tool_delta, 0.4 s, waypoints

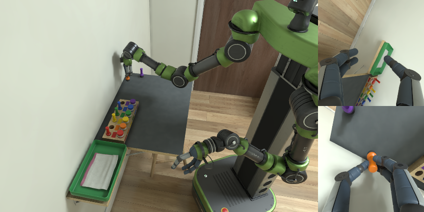R -217 944 1314, -8 100 1, 44 5 -90, 5, tips 0 -11 145, 12 13 146, -12 10 147. L 92 883 545, -67 71 -23, -67 -71 -23, 60, tips 0 39 145, 12 -38 146, -12 -38 147. Base. Camera 1045, 0 69 72, 100 0 0

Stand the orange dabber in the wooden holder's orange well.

R422624446496499476495t500507497i500495498m500494498 L500500500500500500501t500500500i500500500m500500500 B500500500
